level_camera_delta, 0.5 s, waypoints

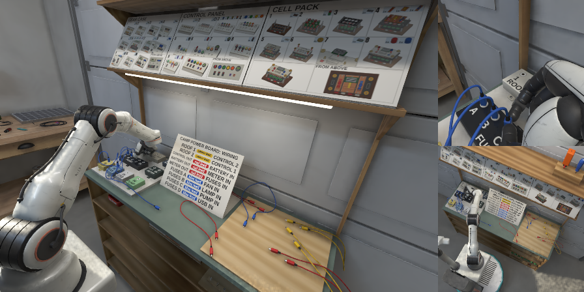R -495 599 1124, -59 81 3, 3 -1 100, 0, tips 25 51 154, 26 79 157, 10 64 89, -14 61 79, -31 60 72. Base. Camera 662, 3 40 91, 100 -6 0

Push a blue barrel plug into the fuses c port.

R499513501500500500500t502512495i502490495m500500500r499500500l501500500 B500500500
